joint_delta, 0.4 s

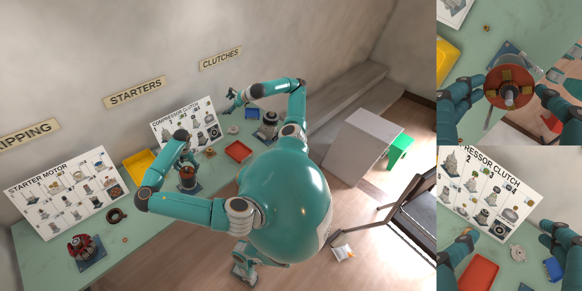R joints 78 95 -22 141 -103 90 -47, 452 -279 350, 74 -6 -67, 27 -89 37, 85, tips 0 -52 146, 12 50 147, -12 50 147. L joints 100 51 -65 108 -88 94 -81, 451 82 167, 1 -1 -100, -93 -36 -1, 71, tips 0 45 145, 12 -41 146, -12 -44 146. Torso joints 436. Base. Camera -79 554 1087, 39 -56 -73, -82 -58 0

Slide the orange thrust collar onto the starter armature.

R500500500500500500500501t500500500i500500500m500500500 L533505522490536530500499i500499500m500500500 B500500500
